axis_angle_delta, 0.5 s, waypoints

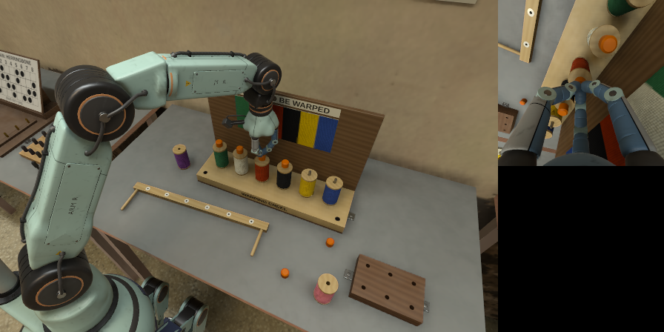R 470 -247 163, 0 0 -100, 100 0 0, 0, tips 0 -8 147, 7 4 147, -5 2 146. Base. Camera -62 -487 753, 59 31 -75, 43 -90 -4

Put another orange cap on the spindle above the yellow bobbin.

position: -0.9 -0.4 2.0; rotation: 0.42 0.91 -0.06 0.5; gripper: 4.0; thumb: 0.0 -2.0 0.0; index: 1.7 1.0 0.0; middle: -1.9 1.2 0.1
base: 0.0 0.0 0.0
